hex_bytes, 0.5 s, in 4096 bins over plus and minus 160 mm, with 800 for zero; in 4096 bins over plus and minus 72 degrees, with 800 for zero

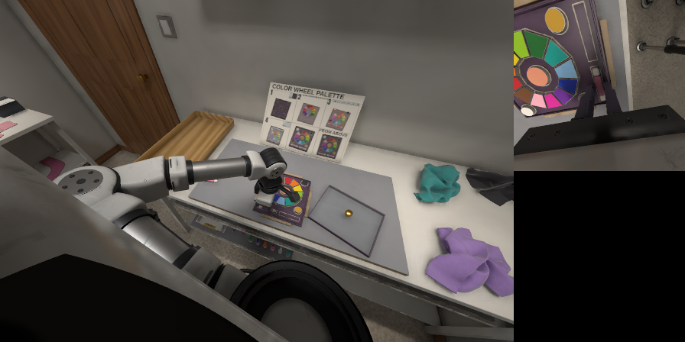R 38 551 316, 0 100 1, -35 0 -94, 19. Base. Camera 1361, 0 75 66, 100 0 0

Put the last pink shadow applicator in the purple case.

40D75C6B08027FF792C38800800800
